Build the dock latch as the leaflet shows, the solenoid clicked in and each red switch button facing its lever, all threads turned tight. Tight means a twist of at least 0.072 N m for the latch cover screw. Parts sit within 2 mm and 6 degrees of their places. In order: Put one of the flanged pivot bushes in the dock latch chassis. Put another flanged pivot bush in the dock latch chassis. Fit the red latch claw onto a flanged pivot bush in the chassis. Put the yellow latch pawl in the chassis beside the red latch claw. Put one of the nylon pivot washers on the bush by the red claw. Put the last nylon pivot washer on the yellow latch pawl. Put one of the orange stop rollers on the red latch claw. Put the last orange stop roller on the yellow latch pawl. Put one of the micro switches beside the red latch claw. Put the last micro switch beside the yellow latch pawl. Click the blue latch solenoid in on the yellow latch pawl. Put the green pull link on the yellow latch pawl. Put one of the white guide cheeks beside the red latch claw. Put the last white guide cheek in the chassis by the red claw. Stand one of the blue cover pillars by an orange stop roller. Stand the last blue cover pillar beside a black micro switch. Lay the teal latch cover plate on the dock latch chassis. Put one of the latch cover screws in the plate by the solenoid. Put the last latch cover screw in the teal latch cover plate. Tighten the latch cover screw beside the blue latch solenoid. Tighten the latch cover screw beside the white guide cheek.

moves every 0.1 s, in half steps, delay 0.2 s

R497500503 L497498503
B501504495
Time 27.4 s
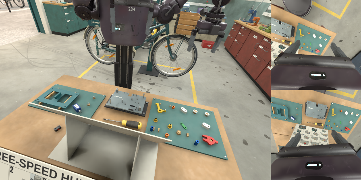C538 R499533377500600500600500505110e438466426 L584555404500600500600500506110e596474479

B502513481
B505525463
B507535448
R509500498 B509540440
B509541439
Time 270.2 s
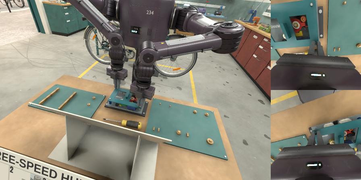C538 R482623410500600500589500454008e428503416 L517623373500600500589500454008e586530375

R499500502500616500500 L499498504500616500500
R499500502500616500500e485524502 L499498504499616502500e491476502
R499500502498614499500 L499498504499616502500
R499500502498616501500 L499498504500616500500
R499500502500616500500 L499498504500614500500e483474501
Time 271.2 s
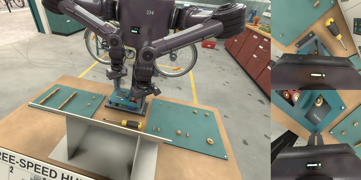C538 R482623410500600500410500455008e419516417 L517623373500600500411500455008e581517376

R499500502500614500500 L499500504499614502500
R499500502499616502500e495518503 L499500504499616502500e479470506
R499500502499616502500 L499500504500616500500
R499500502500616500500 L499500504500616500500e489492501
R499500502500616500500 L499500504500616500500e496502499
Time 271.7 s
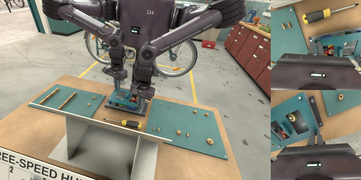C538 R482623410500600500420500560008e417522418 L517623373500600500420500560008e576509377

R499500502500614500500e498506501 L499500504500616500500e496504499
R499500502500614500500e502492499 L499500504500614500500e501506498
R499500502500616500500 L499500504500614500500e498502499
R499500502499616502500e500506500 L499500504502616501500e501506498
R499500502500616500500e502494499 L499500504502616501500
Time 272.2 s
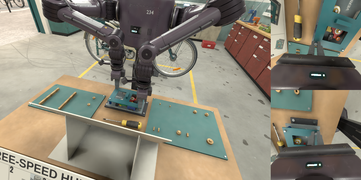C538 R482623410500600500518500598008e416525419 L517623373500600500518500598008e575507377

R499500502500616500500 L499500504500614500500
R499500502500614500500e498514501 L499500504500614500500
R499500502500606500500 L499500504500608500500e481480507
R499500502500566500500 L499500504500566500500
R499500502500524500500 L499500504502522501500
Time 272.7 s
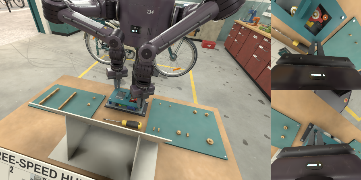C538 R482623410500600500596500529008e415526419 L517623373500600500596500529008e572503378

hold
hold
R499500502500498500507 L499500504500498500507
hold
hold
hold
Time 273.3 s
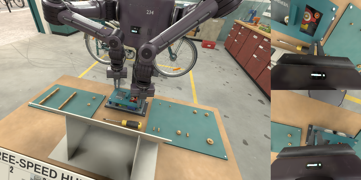C538 R482623410500600501600500510008e415528419 L517623373500600500600500509008e570502379

hold
hold
R501498502500492500500 L502498501500492500500
R501498502498452499500e505484497 L502498501500452500500
R501498502498408499500 L501498502500406500500
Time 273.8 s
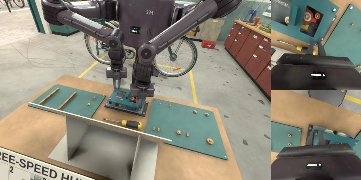C538 R482623410500600501600500510015e415528419 L516623374500600500600500510015e570502379

R502498501500388500500 L501498502498388499500
R501500502499384502500 L502498501498386499500
R501498502500384500500e510478495 L502500501500384500500
R501498502500384500500 L501500502500384500500
R500498500500386500500 L499498502500386500500e510528495
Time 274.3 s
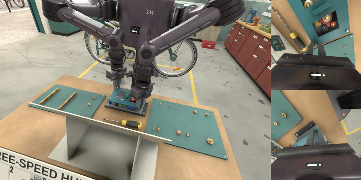C538 R482623410500600500562500579015e416524418 L516623373500600500562500578015e575508377

R499500502500386500500 L499498502500384500500
R501500502498386499500e509476497 L501500502500384500500
R501500502500384500500 L501500502500386500500
R502498501500384500500 L501498502500386500500
R501498502500386500500e511476497 L502500501498384499500e507524498
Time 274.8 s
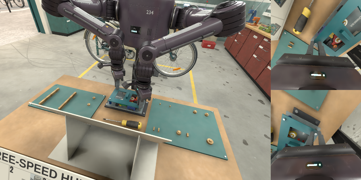C538 R482623410500600500457500591015e419518417 L516623373500600501457499590015e580516376

R499498504500384500500 L499500502500384500500
R499498502500384500500 L499498502500386500500
R501500502500386500500e516474496 L501498502501386498500
R502500501500384500500 L501498502500384500500
R501498502500384500500 L501500502500384500500e502514501
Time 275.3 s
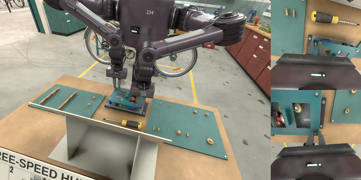C538 R482623410500600500400500502015e422512416 L517623373500600500400500502015e584524375

R501498502501384498500 L501500502500384500500e494498500
R499498502501384498500e499496502 L499498502500384500500
R498500501498386499500 L497498503500386500500e498504499
R499500502498386499500e498506501 L499500502500386500500e494496498
R502498501500384500500 L501498502500384500500e498496499
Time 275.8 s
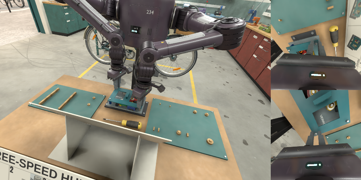C538 R482623410500600500454500411015e426506416 L517623373499600500454500411015e585527375

R501500502500384500500e504496499 L499498502500384500500e494496498
R499500502500384500500e496506501 L501498502500384500500
R499500502500386500500 L499498502500384500500
R499498502500394500492 L499500502502392501492e501520498
R501498502500434500500 L501500502502434501500
